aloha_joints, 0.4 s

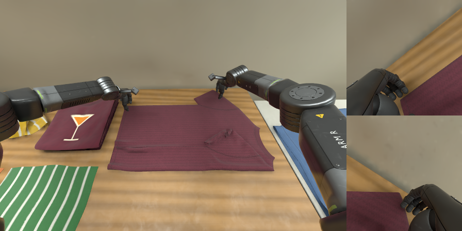R joints 88 20 -115 35 -89 35 -151, 735 -265 841, 3 0 -100, 100 -7 3, 45, tips 15 17 125, 21 77 125, 4 77 125, -12 77 122, -28 79 109. L joints 90 38 -110 75 60 -42 57, 640 241 839, 1 0 -100, -100 0 -1, 40, tips 15 -19 124, 21 -74 125, 4 -75 125, -12 -75 121, -28 -77 110. Torso joints 284. Base. Head 0 46. Camera 98 1 1372, 66 0 -75, 0 -100 0
[1.572, 0.662, -1.918, 1.316, 1.043, -0.736, 1.002, 0.42, 0.015, -0.019, 0.124, 0.021, -0.074, 0.125, 0.004, -0.075, 0.125, -0.012, -0.075, 0.121, -0.028, -0.077, 0.110, 1.528, 0.350, -2.006, 0.611, -1.550, 0.602, -2.640, 0.47, 0.015, 0.017, 0.125, 0.021, 0.077, 0.125, 0.004, 0.077, 0.125, -0.012, 0.077, 0.122, -0.028, 0.079, 0.109, 0.284, 0.000, 0.000, 0.000, 0.000, 0.799]

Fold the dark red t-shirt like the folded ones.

[1.545, 0.662, -1.917, 1.299, 1.015, -0.710, 1.013, 0.42, 0.015, -0.018, 0.124, 0.021, -0.074, 0.125, 0.003, -0.075, 0.125, -0.012, -0.075, 0.121, -0.028, -0.077, 0.110, 1.488, 0.298, -1.993, 0.523, -1.536, 0.599, -2.658, 0.47, 0.015, 0.016, 0.125, 0.021, 0.078, 0.125, 0.004, 0.077, 0.126, -0.012, 0.077, 0.122, -0.027, 0.079, 0.109, 0.284, 0.000, 0.000, 0.000, 0.000, 0.799]
